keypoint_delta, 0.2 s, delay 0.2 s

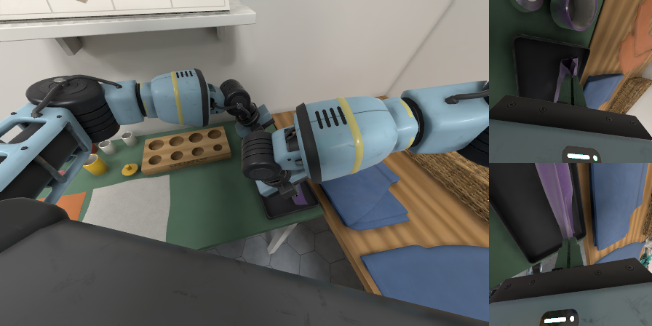R 136 404 220, 51 85 13, 82 -53 22, 2. L 80 405 421, 51 85 14, 82 -53 22, 2. Base. Head 12 52. Camera 493, 0 79 61, 100 0 0

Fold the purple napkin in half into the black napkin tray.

R482523494497503500504499502 L483524495495503500503498502 B500500500 E499500
